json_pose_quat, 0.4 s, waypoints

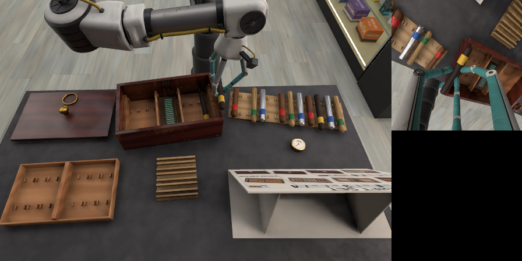R 390 -224 988, -6 -11 -99, -50 -86 13, 22, tips 0 -19 199, 15 9 199, -15 9 199. Base. Camera 775 -543 1541, -45 27 -85, 54 84 -2
{"arm": {"position": [0.390, -0.224, 0.988], "rotation": [0.064, 0.963, -0.261, -0.016], "gripper": 0.022, "thumb": [0.000, -0.019, 0.199], "index": [0.015, 0.009, 0.199], "middle": [-0.015, 0.009, 0.199]}, "base": [0.000, 0.000, 0.000]}

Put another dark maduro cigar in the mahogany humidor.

{"arm": {"position": [0.343, -0.311, 1.004], "rotation": [0.101, 0.972, -0.210, -0.024], "gripper": 0.007, "thumb": [0.000, -0.014, 0.198], "index": [0.012, 0.007, 0.198], "middle": [-0.012, 0.007, 0.198]}}
